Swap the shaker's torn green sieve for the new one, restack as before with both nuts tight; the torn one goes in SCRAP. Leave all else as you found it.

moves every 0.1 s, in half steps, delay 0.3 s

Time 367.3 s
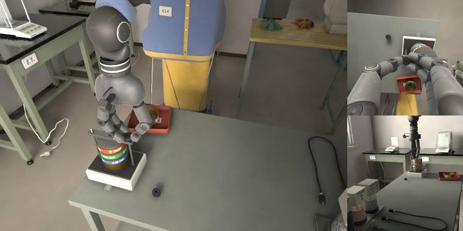C539 R467603358500600500411500545011t500483676i515517677m485515678e419487458

R498496499500606500500
R498498501499604502500
R498496501500602500500
R499498502502602501500
R499498502502602501500e494534486
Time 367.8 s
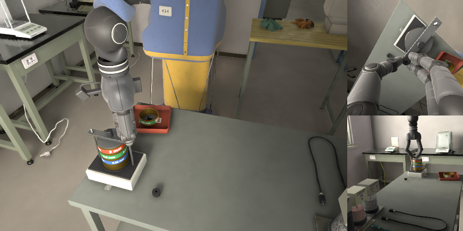C539 R466604357500600500490500600011t500483676i515517678m485515678e413497454

R499498502500600500500
R501496504500598500500
R501498504502596501500
R501498504502592501500
R503496505499592502500e500518492
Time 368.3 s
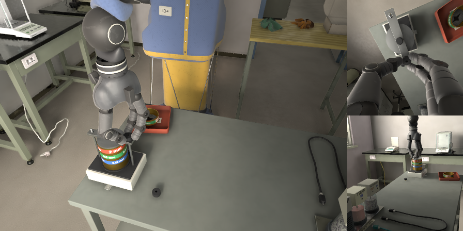C539 R465604357500600500577500564011t500483676i515518678m485516678e408505451

R503496503499592502500e506508495
R503498503500592500500e506506495
R503498503500592500500e505506497
R503496503500592500500e506506495
R505498504500592500500e506506495
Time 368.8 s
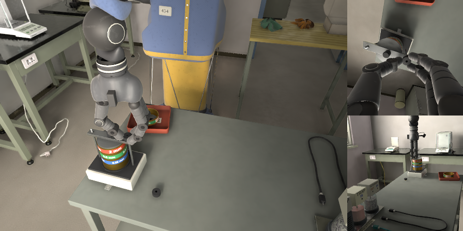C539 R465604358500600500598500481011t500483676i515518678m485515678e406509450

R506498502500592500500e505504497
R504496501500592500500e505504497
R504498501500592500500e506506495
R504498499500592500500e506508495
R504496499500592500500e507506496
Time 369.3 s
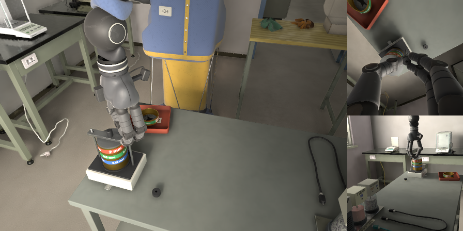C539 R465604359500600500547500412011t500483676i515517678m485515678e406509450

R504498499500590500500e507504496
R504498499500566500500
R502496499500530500500
R502498499
hold
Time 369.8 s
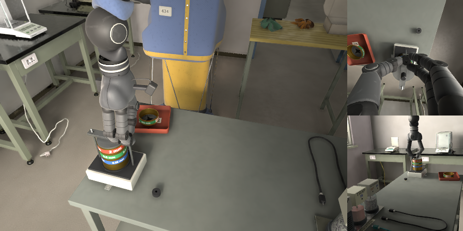C539 R466604359500600500465500406011t500483676i515517678m485515678e407509450

R501498502500500500500
hold
R502498501
hold
hold
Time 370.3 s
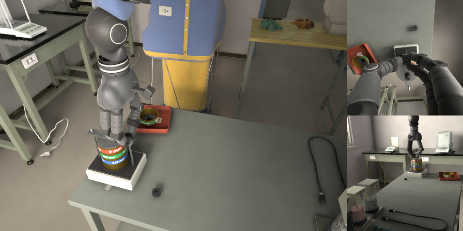C539 R466604359500600501457501410011t500483676i515517677m485515677e406510450

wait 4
Rt500509497i500494498m500494498
R502498501498498499500t500502499i500498499m500499499e506492500
Rt500499500i500501500m500501500e510484503
Rt500498500i500503500m500503500e512488502
R502498501t500497500i500504500m500503500e514484502
R502496501t500495500i500506500m500506500e515478505
Rt500493500i500507501m500510501e512486502
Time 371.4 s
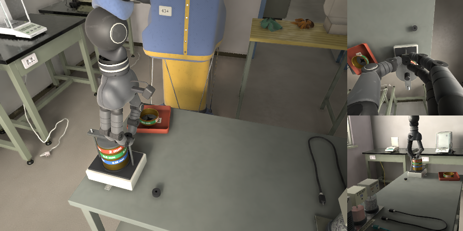C539 R466604359500600500458500409015t500480677i515518678m485516678e407508450

R502494501i500504501m500507501e512488502
R501484502t500497500i500502500m500504500e517476505
R504472501499494502500m500501500e524468510
R510460495499472502500e535466509
R519462487500450500500t500501500i500499500m500499500e551468503
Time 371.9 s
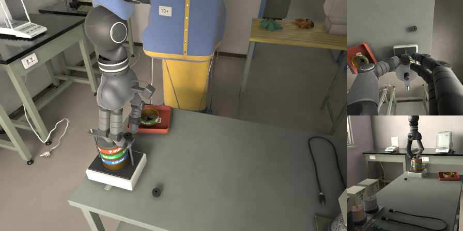C539 R466603358500600500458500409030t500473677i515525678m485525678e410501453

R528476477500428500500e569470500
R532490470500410500500e576480496
R535502467500402500500e577492494
R535512469498400499500e574498491
R532520470498400501500
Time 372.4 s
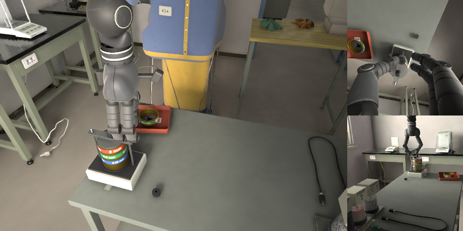C539 R471596353500600500512500401028t500474677i515524678m485524678e425491454

R529524473498400501500
R526532477498398499500
R521536479498398499500
R519540485498400499500e542510494
R516542488498400499500e535512494
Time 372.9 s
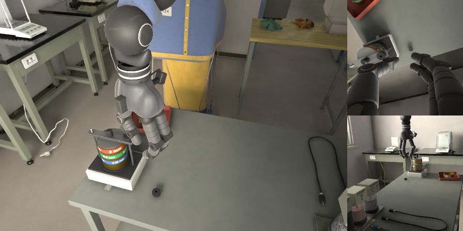C539 R479602345500600500588500453028t500474677i515524678m485524678e442491453

R511542491498402499500e519526487
R511542493498406499500e506536481
R508544494498408499500e502538480
R506542495498408499500e501536482
R504542499498408499500e500538481
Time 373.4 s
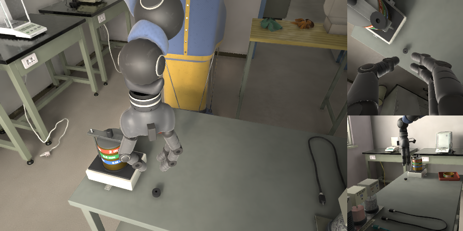C539 R483614341500600500590500545028t500474677i515524678m485524678e450495451

R504546501500406500500e500540481
R502542501500420500500e501536484
R502532501498444499500e503530484
R502520501498468499500e501524490
Re502516492
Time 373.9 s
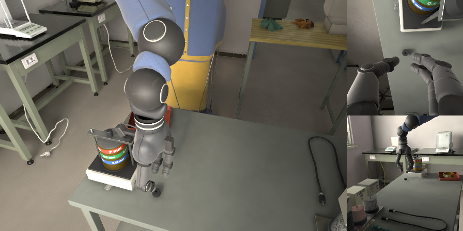C539 R484627340500600500525500597028t500474677i515524678m485524678e450502447

R501498502
hold
hold
R499508502
R497520503e496532484
